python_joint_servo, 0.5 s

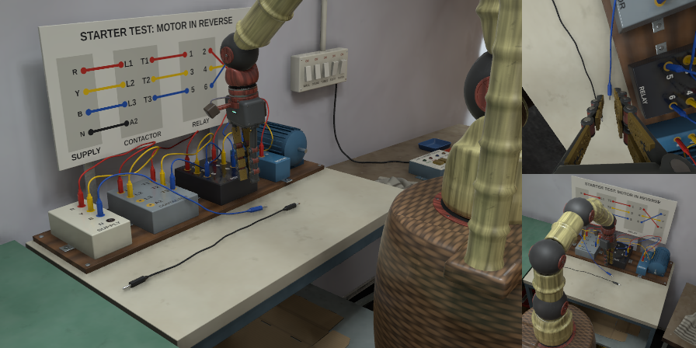R joints 2 4 68 62 -6 48 108, 596 -39 103, -3 -7 -100, 96 -28 -1, 20. Torso joints 303. Base. Camera -239 847 561, 63 -69 -35, -74 -67 -1
arm.servo_j([0.034, 0.073, 1.178, 1.081, -0.100, 0.834, 1.889])
arm.gripper.move(0.020)
torso.move(0.303)
base.move(0.000, 0.000, 0.000)

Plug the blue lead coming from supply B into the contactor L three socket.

arm.servo_j([0.038, 0.124, 1.202, 1.067, -0.100, 0.765, 1.904])
